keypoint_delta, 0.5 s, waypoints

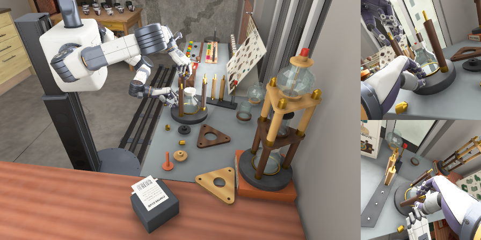R 16 519 1046, 0 100 0, 81 0 -58, 18, tips 16 29 124, 24 62 125, 7 63 125, -10 43 56, -22 41 51. L -31 662 990, 61 77 -17, -79 58 -20, 3, tips 15 -38 124, 24 -56 126, 6 -56 125, -10 -40 66, -22 -39 60. Base. Camera 710, 0 61 79, 100 0 0

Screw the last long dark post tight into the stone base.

R501500500500501512501500484t501495500i500505500m500506500r500500500l500500500 L501506500482511496512491504t496519502i500500499m500500500r500500499l500500500
